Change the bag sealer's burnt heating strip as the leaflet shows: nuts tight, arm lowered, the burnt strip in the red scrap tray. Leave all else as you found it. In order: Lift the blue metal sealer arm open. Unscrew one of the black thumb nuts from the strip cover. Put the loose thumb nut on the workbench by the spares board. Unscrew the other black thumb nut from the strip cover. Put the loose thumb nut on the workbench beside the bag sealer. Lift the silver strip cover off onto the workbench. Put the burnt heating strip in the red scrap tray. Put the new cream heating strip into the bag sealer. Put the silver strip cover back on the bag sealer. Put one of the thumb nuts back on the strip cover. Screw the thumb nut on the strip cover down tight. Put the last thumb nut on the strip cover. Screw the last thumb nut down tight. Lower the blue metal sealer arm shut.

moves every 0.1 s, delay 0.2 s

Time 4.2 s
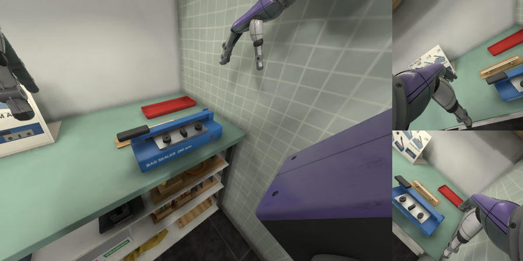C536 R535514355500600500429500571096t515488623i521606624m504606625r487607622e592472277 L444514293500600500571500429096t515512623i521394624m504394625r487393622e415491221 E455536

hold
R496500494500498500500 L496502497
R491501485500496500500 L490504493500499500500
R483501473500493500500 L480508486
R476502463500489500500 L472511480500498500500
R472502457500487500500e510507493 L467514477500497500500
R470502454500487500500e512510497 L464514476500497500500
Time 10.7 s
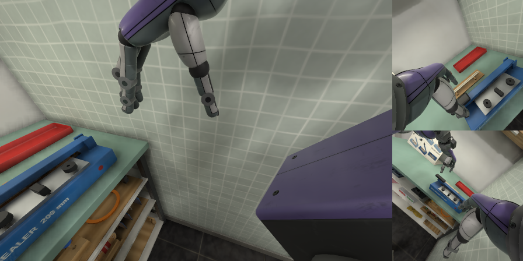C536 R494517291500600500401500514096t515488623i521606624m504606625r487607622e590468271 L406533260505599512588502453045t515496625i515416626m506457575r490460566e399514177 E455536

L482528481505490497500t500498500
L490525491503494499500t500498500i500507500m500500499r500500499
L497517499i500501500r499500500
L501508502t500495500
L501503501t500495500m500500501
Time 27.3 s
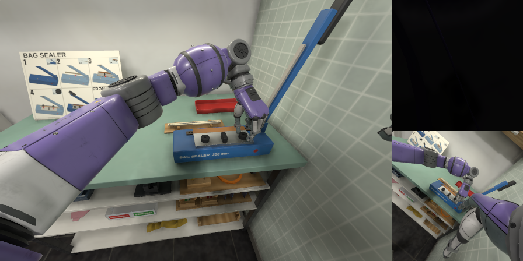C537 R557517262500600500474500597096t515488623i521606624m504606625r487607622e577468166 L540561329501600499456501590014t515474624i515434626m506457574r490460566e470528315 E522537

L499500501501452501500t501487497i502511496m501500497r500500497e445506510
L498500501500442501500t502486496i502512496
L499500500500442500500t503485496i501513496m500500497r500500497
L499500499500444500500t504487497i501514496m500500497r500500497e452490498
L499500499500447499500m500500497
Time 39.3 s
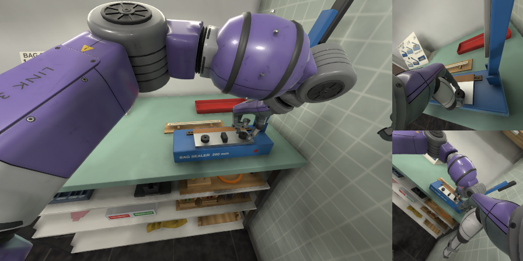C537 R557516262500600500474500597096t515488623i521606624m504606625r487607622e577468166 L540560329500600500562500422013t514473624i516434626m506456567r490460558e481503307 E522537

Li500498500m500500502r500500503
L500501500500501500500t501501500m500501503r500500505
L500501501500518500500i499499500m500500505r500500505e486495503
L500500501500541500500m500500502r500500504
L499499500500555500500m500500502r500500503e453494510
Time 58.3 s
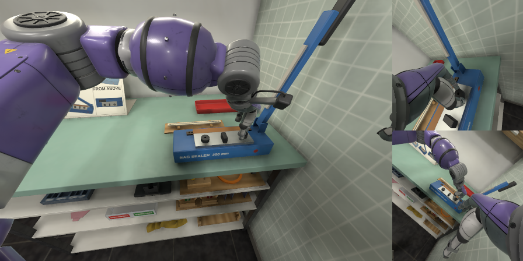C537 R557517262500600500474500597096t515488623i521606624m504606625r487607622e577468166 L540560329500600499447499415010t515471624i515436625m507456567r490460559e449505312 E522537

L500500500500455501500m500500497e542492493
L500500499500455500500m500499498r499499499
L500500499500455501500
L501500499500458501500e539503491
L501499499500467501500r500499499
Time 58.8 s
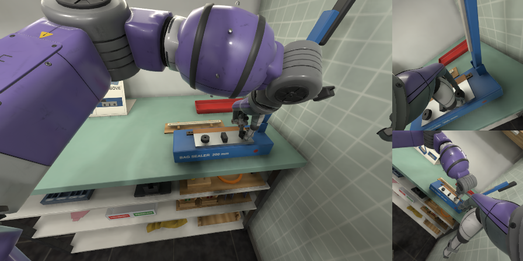C537 R557517262500600500474500597096t515488623i521606624m504606625r487607622e577468166 L540560329501600500524500403010t515471624i515436625m507456563r490458557e469500309 E522537

L500498499500479500500
L500499499499489500500
hold
L500500500
hold
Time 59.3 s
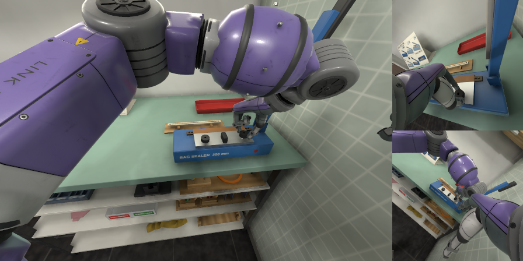C537 R557516262500600500474500597096t515488623i521606624m504606625r487607622e577468166 L540559329500600500563500422010t515471624i515436625m507455563r490457556e481501306 E522537

L500497500
L500489500
L495482502500501500500
L478484506500502500500e476488503
L461489510500504500500e457488507
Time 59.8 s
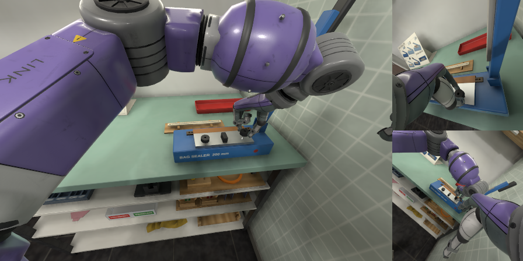C537 R557516262500600500474500597096t515488623i521606624m504606625r487607622e577468166 L540556329500600499562500422010t515471624i515437625m507455563r490457556e481500306 E522537

L450496513500505500500e448492508
L447500515500505500500
L446502514500505501500
L446502514500505501500
L446502514500505500500
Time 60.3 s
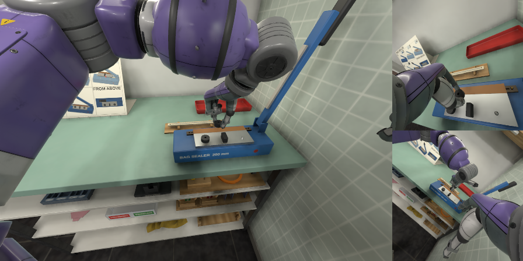C537 R557517262500600500474500597096t515488623i521606624m504606625r487607622e577468166 L518553335500600500556500417010t515471624i515436625m507455563r490457556e460496309 E522537

L446502514500505500500e443506491
L446501514500506501500e445507487
L446501514500506501500e446514485
L446501514500505500500e448524484
L446504514499505500500e449532482
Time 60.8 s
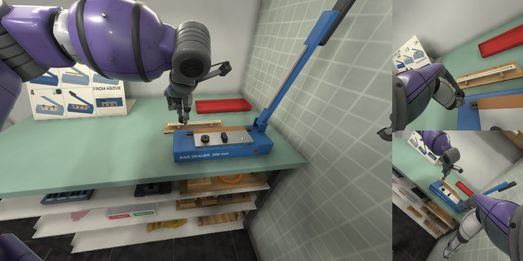C537 R557517262500600500474500597096t515488623i521606624m504606625r487607622e577468166 L489554342500600500547500412010t515471624i515436625m507455563r490457556e430500306 E522537

L446508514500505500500e454532479
L453517512500504501500e462527479
L469533508e477521486
L486545504500501500500e487519493
L496544502e494515498
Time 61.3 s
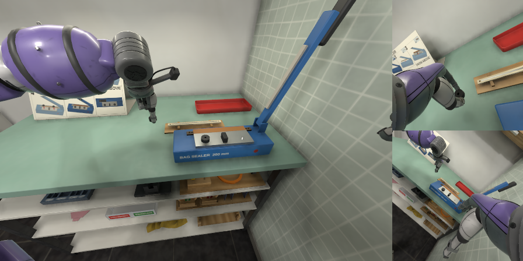C537 R557516262500600500474500597096t515488623i521606624m504606625r487607622e577468166 L463559349500600500540500408010t515471624i515436625m507455563r490457556e405514296 E522537

L499533500e499510501
L500522500e499506501
L500514500e500504501
Le500501500
hold
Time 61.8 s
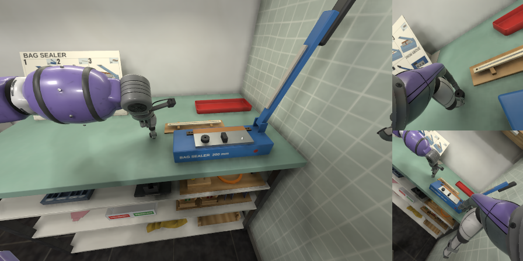C537 R557517262500600500474500597096t515488623i521606624m504606625r487607622e577468166 L461577349500600500539500408010t515471624i515436625m507455563r490457556e402521295 E522537

hold
L500502500t500488496i502511497
Lt500495499i501505499
Lt501500500i500499500
L500502500t501501500
Lt500501500i500498500
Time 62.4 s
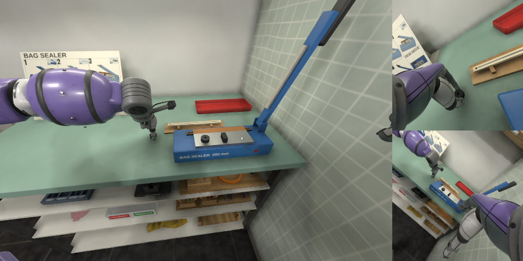C537 R557517262500600500474500597096t515488623i521606624m504606625r487607622e577468166 L461578350500600500539500408010t515472624i515437625m507455563r490457556e402521295 E522537

Lt500502500i500498500
Lt500504500i500496500
L500498500t500507500i500494500m500501505r500502504
L500489500t500505500i500494500m500500506r500501505
L500477500m500500506r500500507
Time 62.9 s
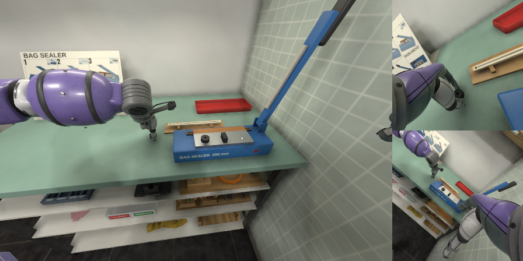C537 R557517262500600500474500597096t515488623i521606624m504606625r487607622e577468166 L461578349500600500539500408015t515475624i515433625m507455563r490457556e402521295 E522537

L500463500m499500506r500501506
L502454499500501500500t500499500i500500501m499501505r500501505
L509453496500506500500
L517461492500511500500i500501500m500500502
L524478488500516500500
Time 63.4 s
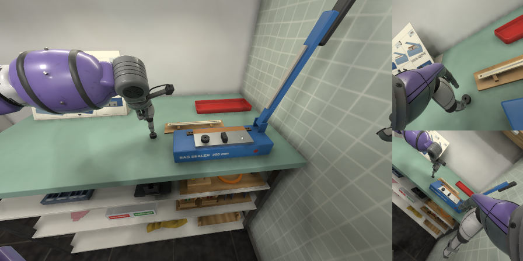C537 R557517262500600500474500597096t515488623i521606624m504606625r487607622e577468166 L461564349500600500539500408022t515479624i515427625m506457572r490459564e402518294 E522537

L528492486500518500500
L530499485500520500500
L531500485500520500500
L531501485499520500500
L531501485499519500500
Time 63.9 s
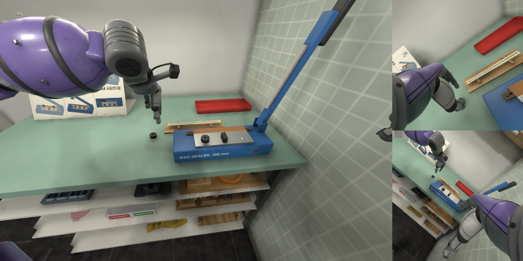C537 R557517262500600500474500597096t515488623i521606624m504606625r487607622e577468166 L473553343500600501512501401021t515478624i515428625m506457574r490459565e404514296 E522537

L530501485500519500500r500500501
L529500486500519499500
L530500486500520499500e510496506
L530501485500519500500e511495507
L529501485500519500500e512496507
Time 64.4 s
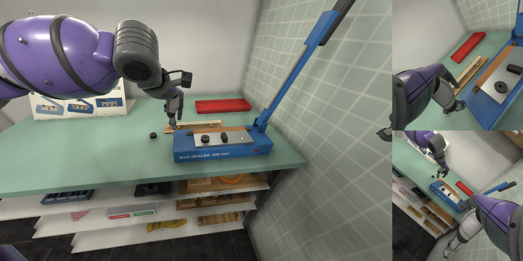C537 R557517262500600500474500597096t515488623i521606624m504606625r487607622e577468166 L489554336500600500477500403021t515478624i515428625m506457574r490459566e409514299 E522537

L529501485499519500500
L527500487500518499500
L525500488500516499500
L518500491500512499500
L511500495500507500500
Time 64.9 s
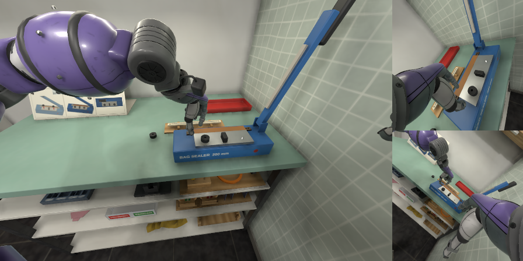C537 R557516262500600500474500597096t515488623i521606624m504606625r487607622e577468166 L504554328499600500445500416021t515478624i515428625m506457574r490459566e415512303 E522537

L505500498500504500500
L502500499
hold
hold
L500503500500503500500
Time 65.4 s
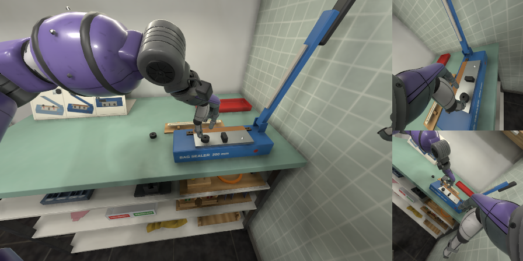C537 R557516262500600500474500597096t515488623i521606624m504606625r487607622e577468166 L510554325500600500435500424021t515478624i515428625m506457574r490459566e418512305 E522537

L500506500500506500500
L499509501500511500500
L500511501499514500500
L500512500499514500500e494507498
L500511500500513499500t500499500i500502500e493505497
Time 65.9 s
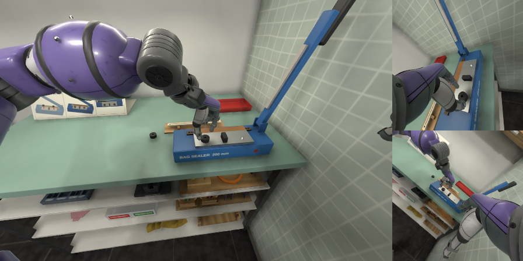C537 R557516262500600500474500597096t515488623i521606624m504606625r487607622e577468166 L510556325500600500426500432021t515478624i515428625m506457574r490459566e417514305 E522537

L499508500500510499500t500497500i500503500r500500499
L499505500500509500500t500499500i500501500r500501500
L500502500500522500500t500496500i500503500
L500501500500538500500t499501500i499500500
L500500501500547500500t499496500i499504500
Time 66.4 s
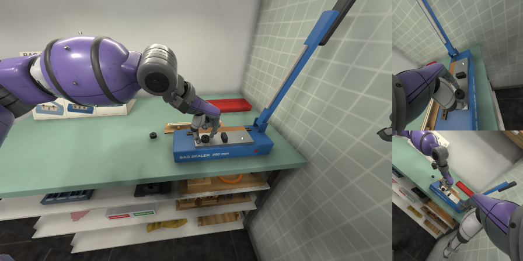C537 R557517262500600500474500597096t515488623i521606624m504606625r487607622e577468166 L510561325500600500413500450018t516477624i516429625m506457574r490460566e414517304 E522537

L501500501500550500500t500496500i500504500e515517511
L501500500500547500500i500505500
L500500499500535499500t500496500i500505500
L500500500500515500500t500501500i500503500
L500500500500482501500t500495499i501504499m500500499r500499499
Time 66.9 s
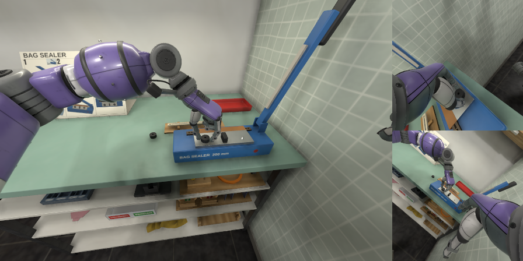C537 R557516262500600500474500597096t515488623i521606624m504606625r487607622e577468166 L510561325500600500404500528012t515473624i515434625m506457574r490460566e419523307 E522537

L500500500500457501500t500490497i501509497m500500497r500500497
L499500500500449500500t501485496i502513496e479486487
L500500500500448499500m500500497r500500497
L500499500501449499500t503487497i502513496m500500497r500500497
L500499499501449500500m500500497
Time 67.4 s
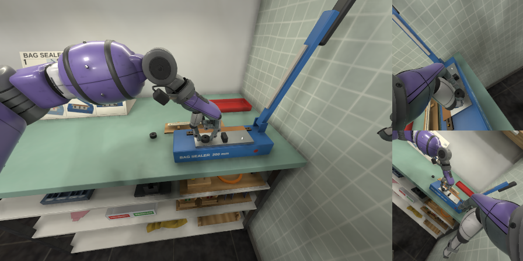C537 R557516262500600500474500597096t515488623i521606624m504606625r487607622e577468166 L510561325499600499402499479009t514471624i516436625m506456571r490460564e416521305 E522537

L500500499501447500500m500500497r500500497
L501500500500445500500m500500497r500499497e535483514
L501500500500442500500
L501500500501442501500t504487496m500500497r500499497e555478515
L501500500501442501500e558481512
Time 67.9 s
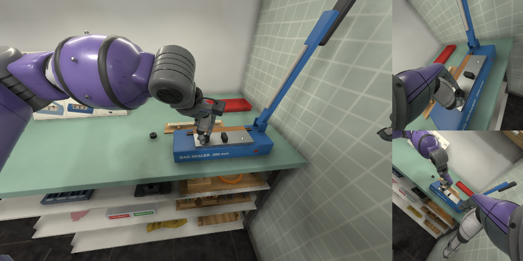C537 R557517262500600500474500597096t515488623i521606624m504606625r487607622e577468166 L510561325501600499461499408009t514471624i516436625m506456567r490459559e422515307 E522537

L501500499500442502500m500500498r500499498e558474505
L500499499500452502500t502494499i501506499m500499500r500499500e547477500
L500499500501465502500t500501500i500501500m500500501r500500501e534481497
L500499500500495501500i500499500m500500502r500501502
L500499500500529500500t500502500i500499500e476496496
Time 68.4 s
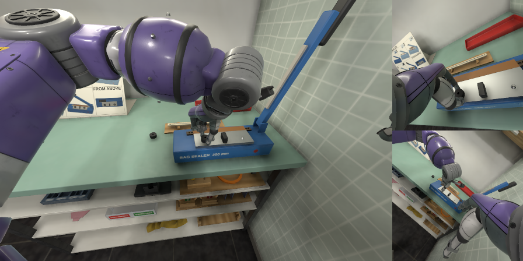C537 R557517262500600500474500597096t515488623i521606624m504606625r487607622e577468166 L510561325501600500552499415010t514471624i516435625m506456564r490458557e448504312 E522537

L500500500500550500500t500502500i500498500
L500500499500557500500t500504500i500497500
L500500499500559500500t500504500
L499500500500559500500m500500501r500500501
L499500500500558500500m500500504r500501504e451521485
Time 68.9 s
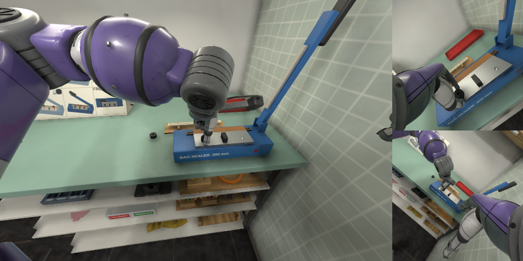C537 R557517262500600500474500597096t515488623i521606624m504606625r487607622e577468166 L510561325500600499492499400016t514475624i516431626m506456566r490459558e436504310 E522537

L499500500500554499500t501501500m500500506r500501506
L499500501500551499500m500500506
L500500501500549499500i500499500m500500502r500500504
L500500501499549499500t500498501i499502500m500500503
L500500501499550499500t500496501i499505500e508521508
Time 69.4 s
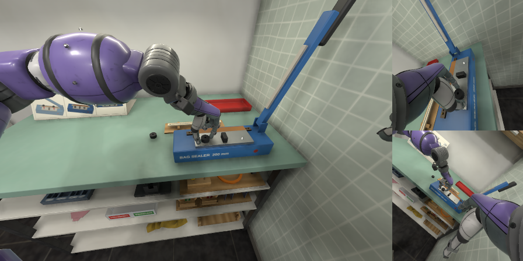C537 R557517262500600500474500597096t515488623i521606624m504606625r487607622e577468166 L510561325499600500413499451018t515477624i516430626m506456572r490460564e415514304 E522537

L500500501499552499500t500495500e519524514
L501500500500544499500t500494500i500506500
L501500500500531499500t500497499i500503499
L500500500500502500500t500492498i501508498m500500498r500500499
L500500500500470501500t501487496i502512496m500500497r500500497
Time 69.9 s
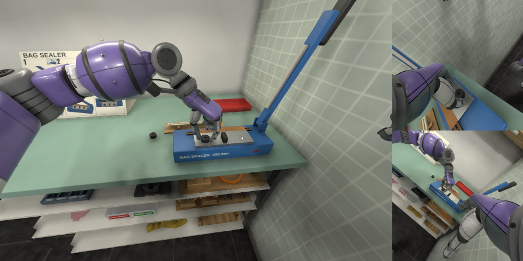C537 R557516262500600500474500597096t515488623i521606624m504606625r487607622e577468166 L510561325500600500405500531012t515473625i515435626m506457574r490460566e420523307 E522537

L499500500500452501500t501485496i502514496
L500500500500448500500m500500497r500500497
L500500500500448499500m500500497r500500497e491485493
L500500500500449499500m500500497
L500500499501449500500m500500497r500499497
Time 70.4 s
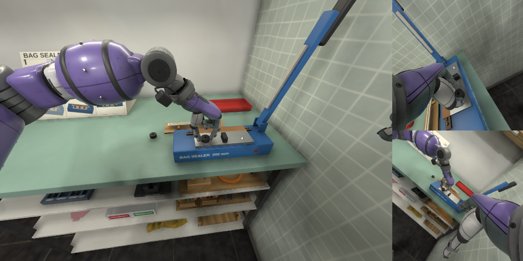C537 R557516262500600500474500597096t515488623i521606624m504606625r487607622e577468166 L510561325499600499404499472010t514471624i515436625m507456571r490460562e415521305 E522537

L500500499501447501500
L500500500500443501500t503486496m500500497r500499497e539483516
L500500500500443500500
L500500500501441501500m500500497r500499498e556476513
L501500499500441501500e559477509
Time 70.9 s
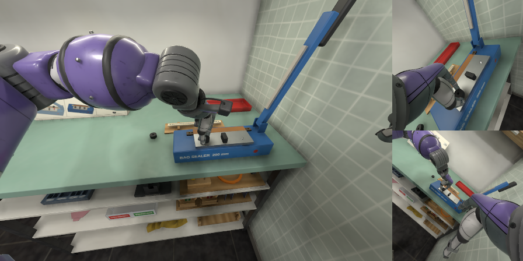C537 R557517262500600500474501597096t515488623i521606624m504606625r487607622e577468166 L510562325500600499468499405009t514471624i515436625m507456567r490459558e424515308 E522537

L501499499500443502500t502490497i501510497e557475503
L500499499500457502500t501497499i501504499m500500501e541477498
L500499499501476501500t500501500i500499500r500501501e525483496
L500500500500509501500t500501500i500499500
L500500500499539501500t501502500i500499500
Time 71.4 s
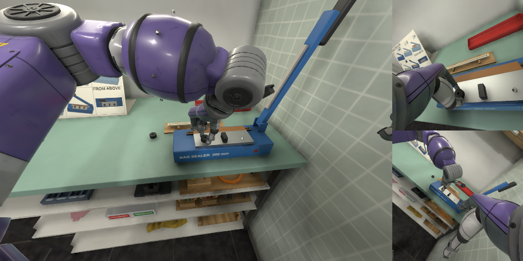C537 R557516262500600500474500597096t515488623i521606624m504606625r487607622e577468166 L510561325501600500555500417010t514471624i515435625m507456565r490458557e449503311 E522537

L499500500500554500500t500503500i500499500
L499500500500557500500t500505500i500496500m500500502r500500501
L500500499500558500500t500505500m500500505r500501504e444517488
L500500500500558499500t501503500r500501506
L499499500500556499500t501501500m499500506r500501506
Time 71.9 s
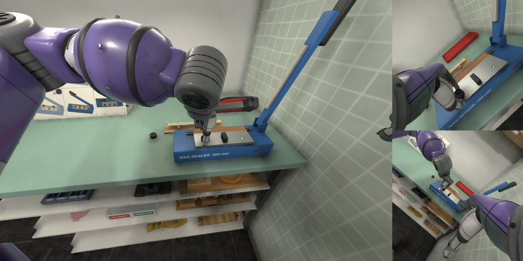C537 R557517262500600500474500597096t515488623i521606624m504606625r487607622e577468166 L510561325499600499484499401017t514476624i515431626m507456567r490459558e434505309 E522537

L499499501500553499500m499500502e467516487
L500500501500551499500m500500502r500500502
L500500501500549499500m500500502
L500500501499550499500t500496501i500506500r500500501e502520506
L500500501499550499500t500491501e512525511
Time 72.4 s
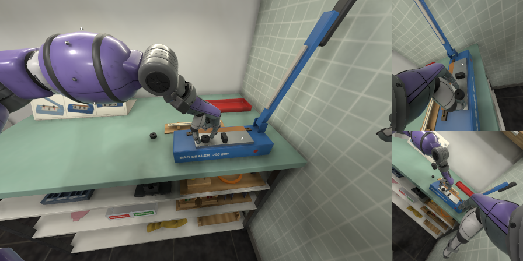C537 R557517262500600500474500597096t515488623i521606624m504606625r487607622e577468166 L510561325499600500406499466020t515477624i515429626m506457573r490460565e414515303 E522537

L500500500499549499500t500495500i500507500
L500500500500539499500t500494500i500505500
L501500500500526500500t500496498i501506498
L501500500500513501500t500490497i501510497m500500497r500499498
Lt500485495i502515495r500500497
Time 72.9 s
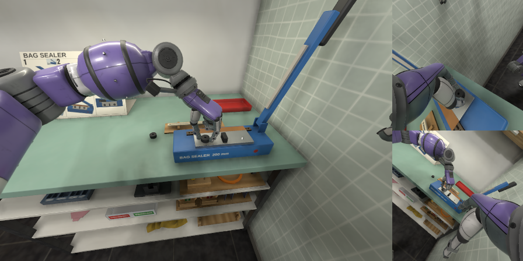C537 R557517262500600500474500597096t515488623i521606624m504606625r487607622e577468166 L510561325501600500406500534011t516472625i515435626m506457574r490460566e420523308 E522537

Li502513496m500500497
Lt500485496i502514496m500500497r500500497
L500499500500495500500m500500497r500500497
L500500500500475500500m500500497e485493492
L499500500500456500500i502513496m500500497r500499497
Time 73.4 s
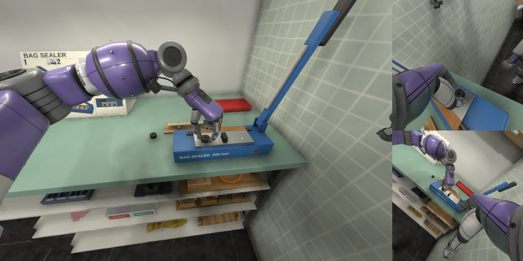C537 R557517262500600500474500597096t515488623i521606624m504606625r487607622e577468166 L510561325500600500409500540010t516471624i515437625m506456570r490460562e423523309 E522537

L499499500500450500500
L500500500500451499500m500500497r500499497
L500500500500451499500e494486494
L500500500500450500500m500500497r500499498e505490502
L500500500500448500500
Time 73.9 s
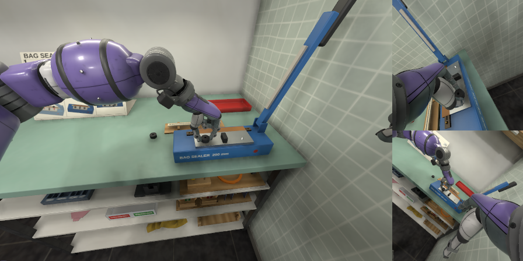C537 R557517262500600500474500597096t515488623i521606624m504606625r487607622e577468166 L510561325500600500406500466009t514471624i515436625m506456566r490459558e415519304 E522537

L500500500500444500500
L500500500500443500500t503486496m500499499r500499499
L500500500500442501500e553481516
L500500500500442501500e556481513
L500500500500442501500e558477507
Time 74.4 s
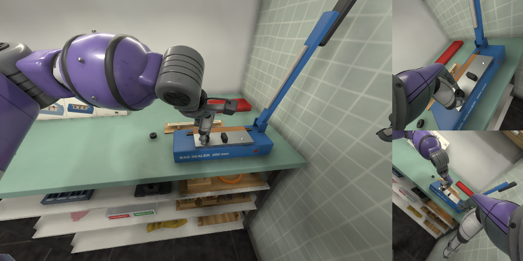C537 R557517262500600500474500597096t515488623i521606624m504606625r487607622e577468166 L510561325501600499475500403010t514470624i515436625m507456563r490457556e425514309 E522537

L500500499500448502500t501491498i501509498e551475501
L500499499500461502500t500498500i500501500e537480498
L500499499500484501500t500501500i500499500e517488497
L500500500499519500500t500502500i500499500
L500500500499546500500t500502500i500498500e461501495
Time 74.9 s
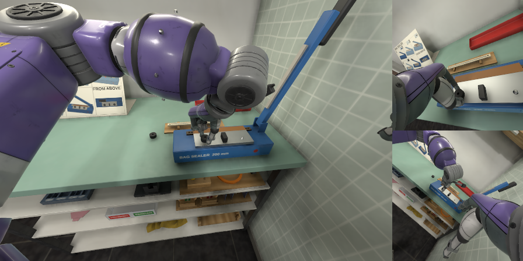C537 R557516262500600500474500597096t515488623i521606624m504606625r487607622e576468166 L510561325500600500557500418011t514471625i515435626m507455563r490457556e450503311 E522537

L499500499500557500500t500503500i500498500
L499500499500559500500t500505500i500496500m500501503r500501503
L500500500500559500500t501504500m500501506r500501505e445518487
L500500500500557500500t501502500r500501506
L499500500500554499500m500500506r500501506
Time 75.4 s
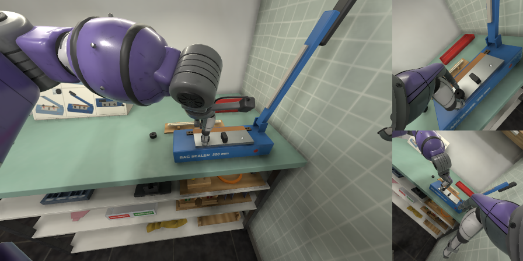C537 R557516262500600500474500597096t515488623i521606624m504606625r487607622e577468166 L510561325499600499477499403018t514476625i515431626m507456564r490458557e432505309 E522537

L499500500499552499500m500500502r500501505
L500499501500549499500m500500502r500501504e482513493
L501499501500548499500m500500502
Re500500500 L501500501499548499500t500494500i500507500m500500504e504521506
L500500501499551499500
